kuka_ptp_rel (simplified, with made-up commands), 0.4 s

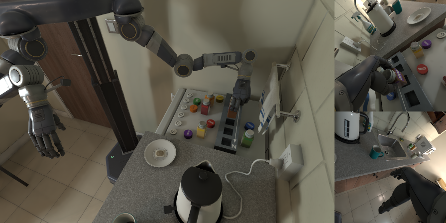R joints 52 63 -78 127 40 -97 59, 426 -157 302, 0 0 -100, 100 0 0, 96, tips 15 -12 123, 21 106 124, 4 106 125, -13 107 122, -28 104 102. L joints 65 53 -2 43 39 -101 -95, 395 601 163, 0 0 -100, -80 60 0, 39, tips 15 -19 124, 24 -72 126, 7 -72 126, -10 -43 56, -22 -42 51. Torso joints 749. Base. Camera 910 113 791, -68 18 -71, 32 94 -7

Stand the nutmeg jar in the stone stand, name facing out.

L: PTP_REL {A1 -0.38, A2 0.84, A3 -0.35, A4 -6.03, A5 -0.19, A6 3.39, A7 -4.44}
L: GRIP(24.0)
